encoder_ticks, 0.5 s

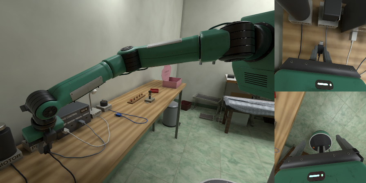R joints 94 30 -84 100 -85 98 -110, 571 -90 1109, 0 0 -100, 0 -100 0, 110. L joints 75 54 119 66 113 69 92, 164 942 856, 26 23 -94, 67 -75 0, 19. Torso joints 677. Base. Camera -331 712 1216, 92 -24 -30, -25 -97 0
3123,2386,1096,3181,1084,3160,802,110,2902,2663,3397,2801,3338,2838,3092,19,677,0,0,2048

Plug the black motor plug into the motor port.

3123,2386,1096,3182,1084,3160,803,110,3007,2474,3326,2998,3346,2820,3131,0,677,0,0,2048
